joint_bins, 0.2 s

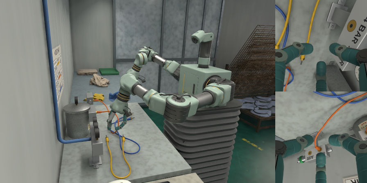R joints 130 62 -116 136 111 -97 72, 437 -301 234, 46 -10 -88, 78 53 34, 31, tips 0 -24 147, 20 11 146, -21 11 147. L joints 87 27 -78 95 -145 111 76, 595 111 157, 33 -3 -94, 65 73 21, 32, tips 0 24 147, 20 -12 146, -21 -11 146. Torso joints 321. Base. Camera 728 982 608, -28 -92 -29, -96 28 3

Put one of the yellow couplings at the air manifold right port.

128 128 128 128 128 128 128 56 128 128 128 128 128 128 128 128 128 136 95 116 76 152 134 81 57 128 128 128 128 128 128 128 128 128 128 128 128 128
